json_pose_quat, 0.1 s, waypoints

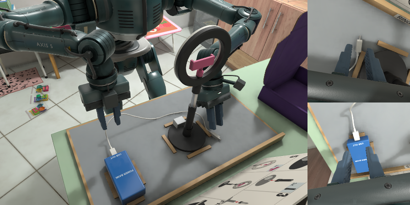R 487 -270 149, 13 -2 -99, 0 100 -2, 27. L 570 47 59, 48 -4 -88, 15 -98 13, 25. Base. Camera 878 -368 598, -62 36 -69, 48 88 3
{"right": {"position": [0.487, -0.270, 0.149], "rotation": [0.065, 0.000, 0.998, -0.009], "gripper": 0.027}, "left": {"position": [0.570, 0.047, 0.059], "rotation": [0.043, 0.964, 0.087, 0.246], "gripper": 0.025}, "base": [0.000, 0.000, 0.000]}

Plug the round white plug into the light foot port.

{"left": {"position": [0.579, 0.045, 0.040], "rotation": [0.043, 0.965, 0.083, 0.246]}, "base": [0.000, 0.000, 0.001]}
